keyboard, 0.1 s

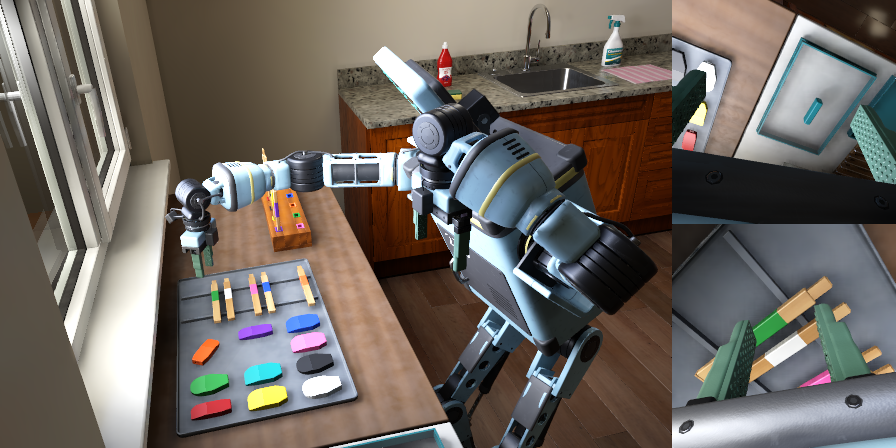R -392 814 1331, -3 100 0, 24 0 97, 46. L 147 518 876, 0 100 0, 40 0 -92, 110. Base. Camera 903, -3 47 88, 100 6 0

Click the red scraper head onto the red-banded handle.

B 0 4 2.2
